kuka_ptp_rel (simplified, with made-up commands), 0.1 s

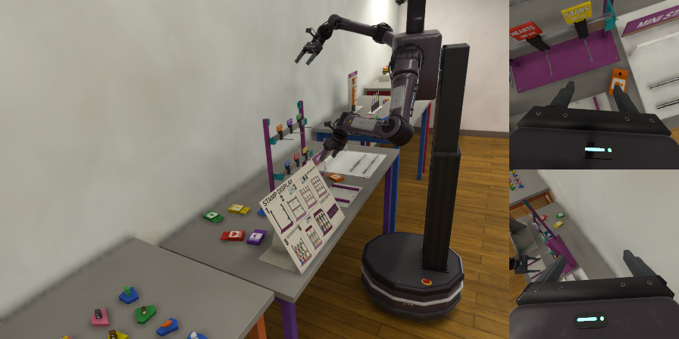R joints 116 60 -94 89 -59 23 83, 628 -223 581, 51 54 -66, 75 -66 4, 110. L joints 0 47 -34 120 -38 -52 58, 414 141 155, 45 -19 -87, -53 -85 -9, 74. Torso joints 848. Base. Camera 39 1716 800, 41 -82 -39, -91 -40 -11

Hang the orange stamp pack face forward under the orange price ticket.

L: PTP_REL {A1 0.90, A2 -2.34, A3 -2.17, A4 -3.01, A5 -0.08, A6 0.06, A7 -1.91}
